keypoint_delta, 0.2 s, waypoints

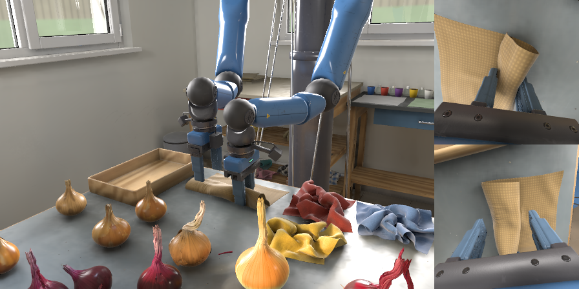R -38 392 969, 3 100 4, 58 -5 81, 70. L 56 433 886, 5 100 7, -58 9 -81, 32. Base. Camera 452, -1 31 95, 100 3 0

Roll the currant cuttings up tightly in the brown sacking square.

R501533501497499497498502497 L501500502502498500496500493 B500499500
